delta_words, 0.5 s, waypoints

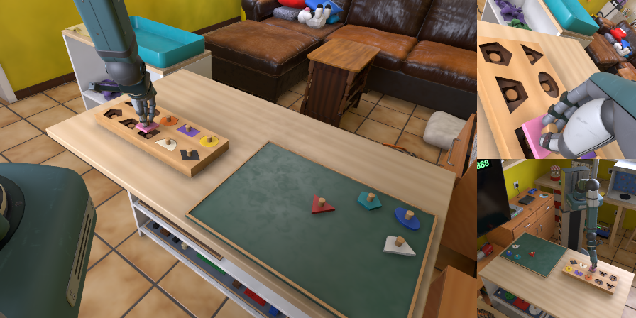R -240 481 732, -5 100 0, 10 0 100, 9, tips 15 34 124, 24 57 125, 7 59 125. Base. Camera 559, 3 64 77, 100 -5 0

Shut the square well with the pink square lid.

R down 12 near 1 tipaway 0 close 9t501504499i499498499m500499499 B500500500
